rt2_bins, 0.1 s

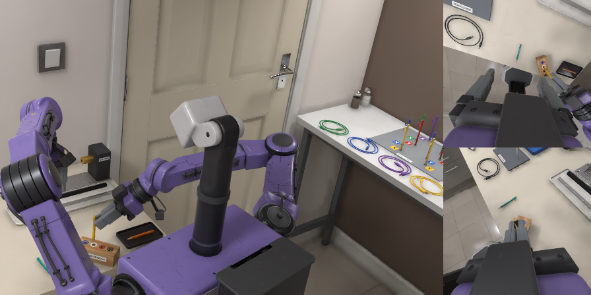R 460 -39 116, 37 64 -67, 86 -50 0, 7. L 502 106 241, 0 0 -100, 0 -100 0, 94. Camera -627 780 1135, 57 -66 -49, -70 -70 13

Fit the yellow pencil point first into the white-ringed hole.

0 128 128 126 128 128 128 255 128 128 128 128 128 128 0
